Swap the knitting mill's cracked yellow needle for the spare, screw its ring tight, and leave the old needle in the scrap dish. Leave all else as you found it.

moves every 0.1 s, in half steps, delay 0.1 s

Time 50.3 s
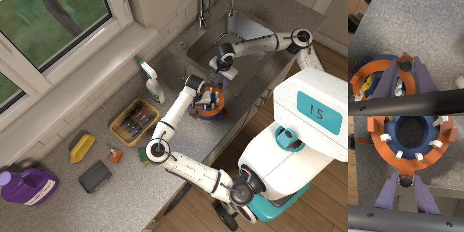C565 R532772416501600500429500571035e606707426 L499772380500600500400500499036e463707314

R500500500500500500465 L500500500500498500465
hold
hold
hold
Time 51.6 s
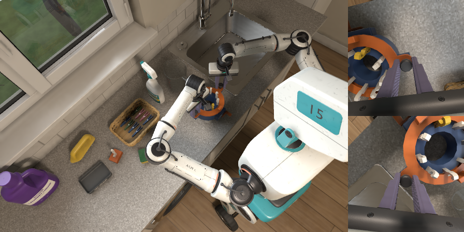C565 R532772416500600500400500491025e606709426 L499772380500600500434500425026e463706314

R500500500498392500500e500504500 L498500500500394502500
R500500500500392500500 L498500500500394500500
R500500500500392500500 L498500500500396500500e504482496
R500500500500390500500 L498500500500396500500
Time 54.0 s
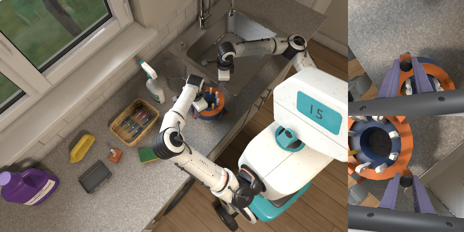C565 R532771416500600500506500600025e605717427 L498771380500600500449500586026e475681312

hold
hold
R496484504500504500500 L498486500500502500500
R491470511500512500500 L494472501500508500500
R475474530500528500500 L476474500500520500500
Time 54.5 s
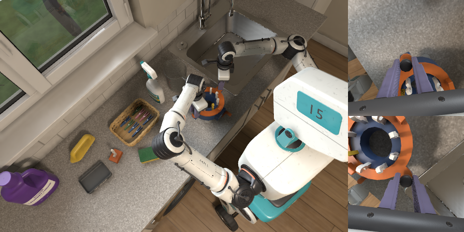C565 R531770416500600500508500600025e604717427 L498770380500600500449500586026e475680312

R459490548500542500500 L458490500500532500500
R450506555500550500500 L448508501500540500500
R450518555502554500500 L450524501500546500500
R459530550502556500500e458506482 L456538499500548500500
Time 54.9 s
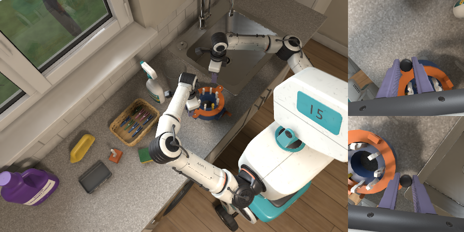C565 R524767425500600499536501593026e597715424 L490767380500600500470500595026e472683309

R463542542502558500500e464510482 L464552498500548502500
R470554533504558502500e471520489 L476564500500546502500
R479562524504558502500e483526494 L486570501500544500500
R488570517502556500500 L492568501500538500500
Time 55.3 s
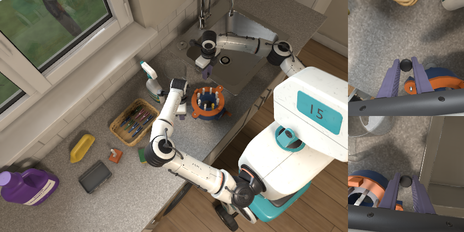C565 R515775434501600499572500569025e588717420 L482778380500600499506501600026e467691309

R493572509500550500500 L496562502502532500500
R496562502500532502500 L500548500502518500500
R500546500502514502500 L500534498500506500500
R502532500502506500500 L500524500
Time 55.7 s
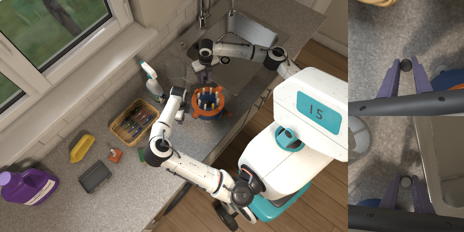C565 R513790436500600499592500539025e587725419 L481792380500600500529500596026e464698311

R500524500 L500516500
L500510500
hold
hold
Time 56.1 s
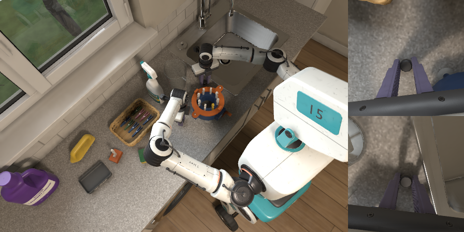C565 R514796437500600500593500537025e587728420 L481796380500600500530500595026e464700312

hold
R500500500500500500510 L500502500500500500510
R500500500500500500506
hold
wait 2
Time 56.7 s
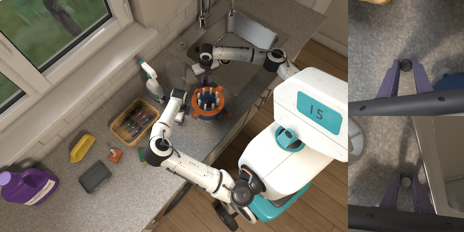C565 R514796436500600500593500537025e587728420 L481796380500600500530500595035e464700312

R500500500
R500496500 L500496500
R500478500 L500478500500510500500
R500454500 L500456500500524500500
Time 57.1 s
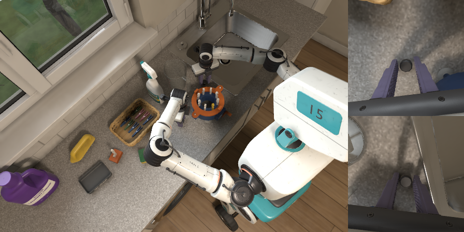C565 R514795437500600500593500537031e587728420 L481795380500600499531501595036e464700312

R500428500 L500436500500538500500e504474484
R500410500 L500422500500550500500e506470483
R500402498500502500500 L500414500500558500500e506472484
R501402494498508500500 L500414500500560500500
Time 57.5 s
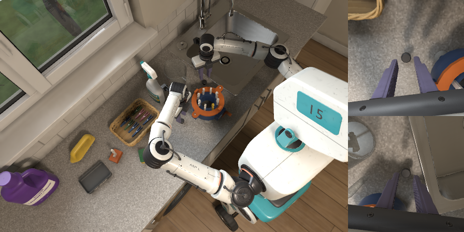C565 R514778437500600500593500537031e587720419 L481780380500600500560500580036e465695309

R506414481498528500500 L500416500498558500500
R512432463500548498500e510462499 L500422500498552500500
R518456440500558498500e525474509 L502438500500540500500
R525480418500558500500e533486515 L500454500500524500500
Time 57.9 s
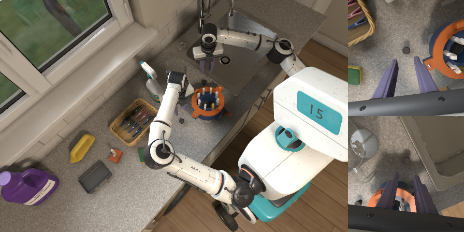C565 R515760430500600500599500511031e587711418 L481762380500600500587500549036e466690306

R528496408500556500500 L500476500498512500500
R528502404498554498500
R528502402498554500500
R528504402498554500500
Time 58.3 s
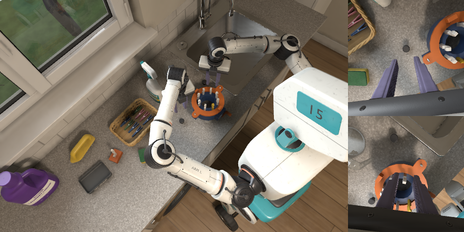C565 R521759410500600501595501469031e593709421 L481757380500600499591500541036e467689306

R528502404496552500500e500488498
R525502410496548498500
R520504428498534498500
R513504449498518500500
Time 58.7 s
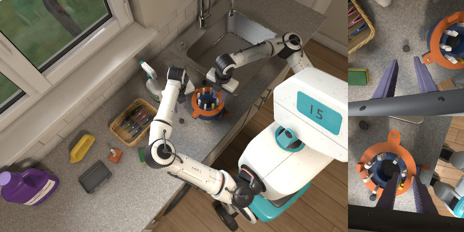C565 R528759390500600501577500436031e595707421 L481757380500600499591501541036e467689306

R507500475498508500500
R503500492
hold
hold
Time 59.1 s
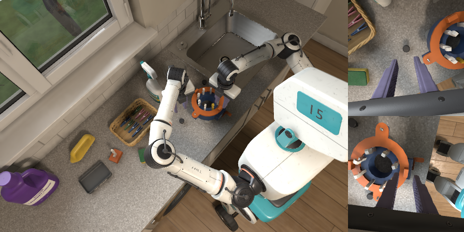C565 R529760385500600500573500432031e594706421 L481758380500600499591501541036e467689306

R500518500500500500493
R500536500
R498546500
R498546500
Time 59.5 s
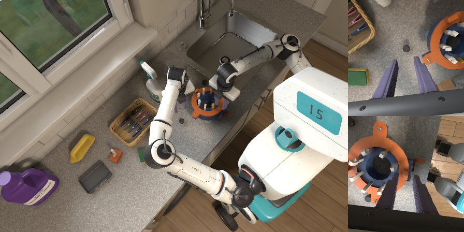C565 R529765385500600500573500432031e593708421 L481758380500600499591501541036e467689306

R500542500
R500536500
R500522500
hold
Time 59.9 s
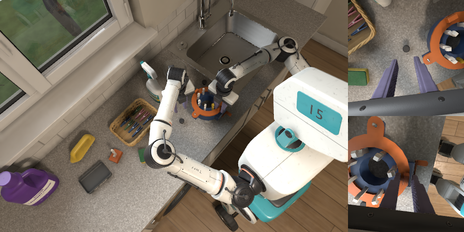C565 R529774385500600500573500432024e593714422 L481758380500600499591501541036e467689306

hold
hold
R500500500500500500476 L500500500500500500491
hold
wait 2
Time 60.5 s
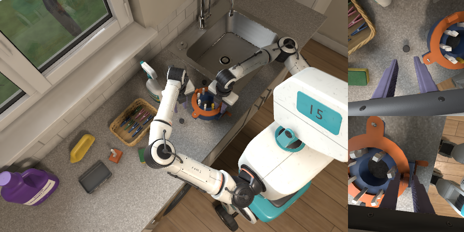C565 R529774385500600500573500432020e593714422 L481758380500600499591501541036e467689306

hold
hold
R500488500
R500468500
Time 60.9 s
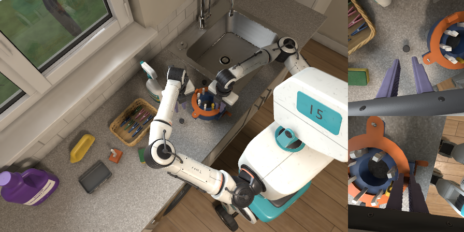C565 R529774385500600500573500432011e593714422 L481758380500600499591501541027e467689306

R500450500e501468494
R500440500
R500436502
R502438504
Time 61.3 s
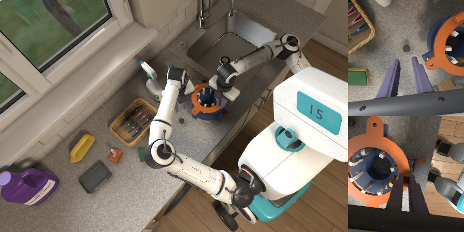C565 R529762385500600500573500432011e593709421 L481757380500600499591501541027e467689306

R514450516
R535468536e547472513
R553484556e572474522
R563496569e582494527
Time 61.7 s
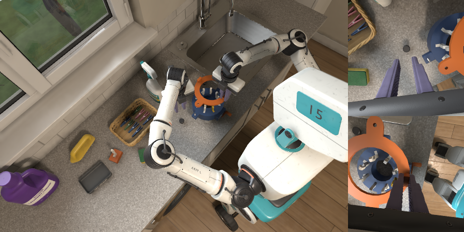C565 R534753391500600500573500432011e598703422 L481758380500600500591500541027e467689306

R569502575e586510527
R570504578
R572504578
R572504578
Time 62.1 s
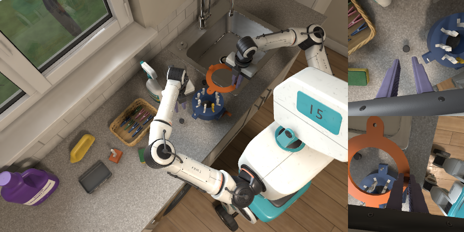C565 R549754408500600500573500432011e617704427 L481758380500600500591500541027e467689306

R569502575
R567502573e572510499
R558502562e565494493
R545502547e549492491
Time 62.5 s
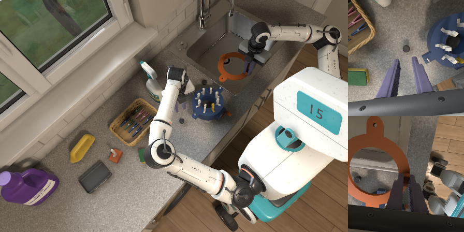C565 R565754424500600500573500432011e635708429 L481757380500600500591500541027e467689306

R527500529e527498495
Re508502499
hold
R500500500
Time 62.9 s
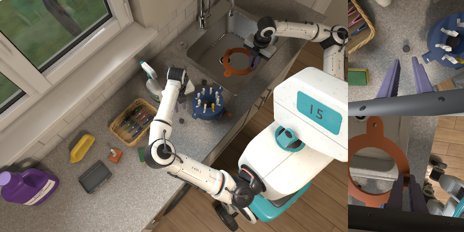C565 R570755429500600500573500432011e642707428 L481758380500600499591501541027e467689306

hold
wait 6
R498498500
hold
hold
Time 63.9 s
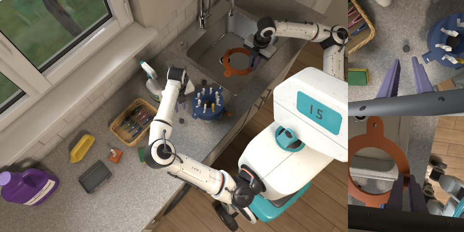C565 R570755429500600500573500432011e642707428 L481757380500600499591501541027e467689306

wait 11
L504500500
L520502504
L541502508
L565502513
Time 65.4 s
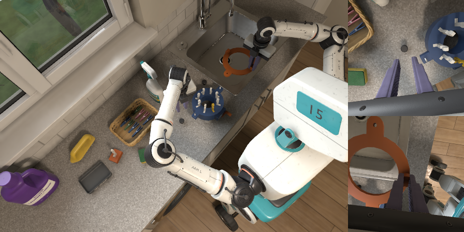C565 R569755429500600500573500432011e642707428 L484758380500600499591501542027e467689307

L581504514
L589504515
L591504517502500498500e532482538
L589504517
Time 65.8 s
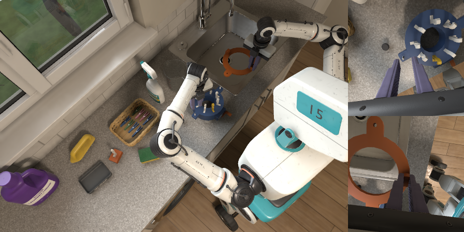C565 R569755429500600500573500432011e642707428 L502759384499600500591501541027e472686314

L583504515
L563504511
R500500500 L543504508
L522502504
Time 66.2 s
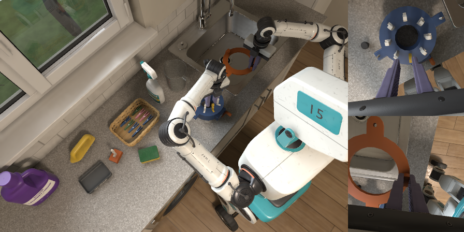C565 R569755429500600500573500432011e642707428 L518759387500600500591500541027e480683322

L506500501
hold
hold
L500522500
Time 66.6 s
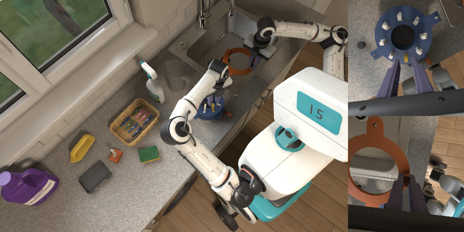C565 R569755429500600500573500432011e642707428 L520760387500600500591500542027e481683323

L500544500
L500552500
L500544500
L500526500
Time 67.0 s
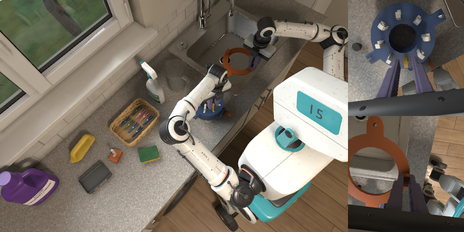C565 R569755429500600500573500432011e642707428 L520769387500600500591500541027e480686325

hold
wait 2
L500500500500500500474
hold
hold
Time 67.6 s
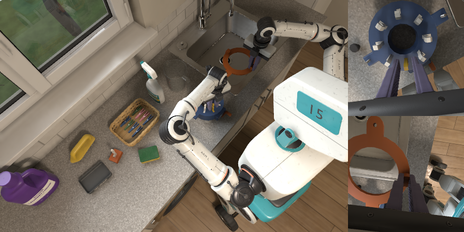C565 R569755429500600500573500432011e642707428 L520771387500600500591500542027e479688326

hold
hold
hold
L500488500
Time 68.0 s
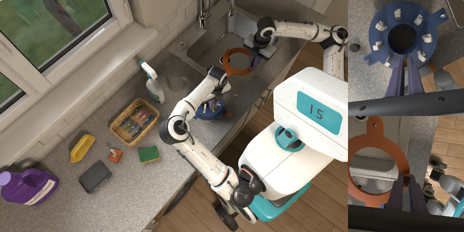C565 R569755429500600500573500432011e642707428 L520771387500600500591500542008e479688326

L500466500
L500448500
L500440500
L500438500e513474489
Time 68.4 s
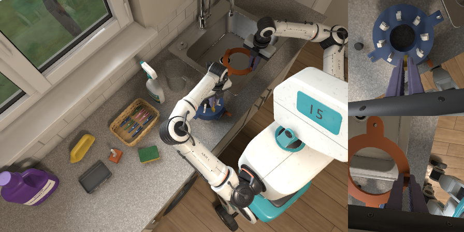C565 R569755429500600500573500432011e642707428 L520762387500600500591500542008e480685324

L500440500e515474489
L498440498
L492442495498502500500
L473452485496506500500
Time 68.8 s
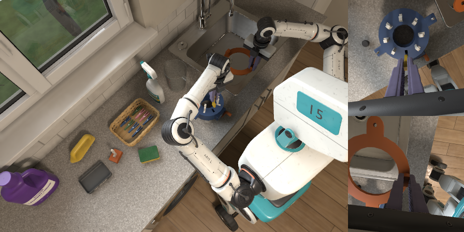C565 R569755429500600500573500432011e642708428 L520749387500600500591500541008e482680322

L447468470492512497500
L424484458490516495500
L410500453488520497500
L407510448486524499500
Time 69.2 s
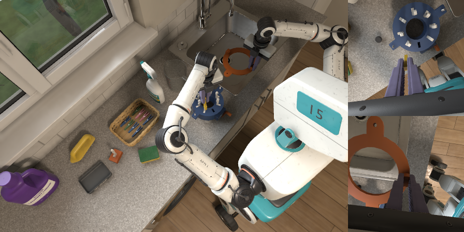C565 R569755429500600500573500432011e642708428 L507743380503600495595499532008e477681315

L407512448484524498500e467522466
L407510448484524498500e473518469
L405510448484524498500e475520473
L405512448484526498500e483510474
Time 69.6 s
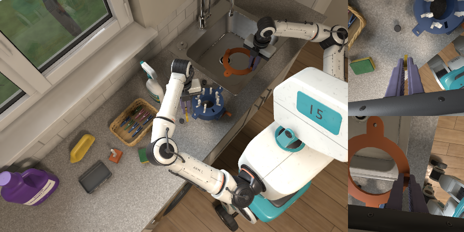C565 R569755429500600500573500432011e642708428 L486745368503599483599500513008e469686307

L405510450484526500500e491502475
L405508450486524503500e496496478
L405508450486524503500e496496479
L405508448486526503500e492504483
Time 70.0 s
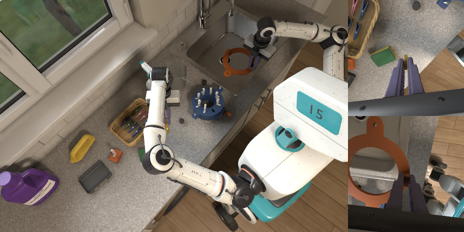C565 R570755429500600500573500432011e642708428 L464747357499596472600499495008e466687301

L403510450485526505500e489510485
L403510450485526505500e489514487
L403510450485526505500e489514487
L403510450485526507500e489512487
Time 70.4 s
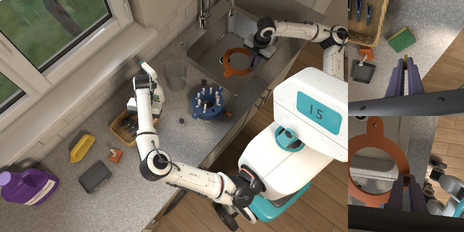C565 R569755429500600500573500432011e642708428 L443749345491592462597499475008e464689297

L401508450485526507500e491512487
L400508452485526507500e491512487
L402510454487526509500e488518485
L400510454487526509500
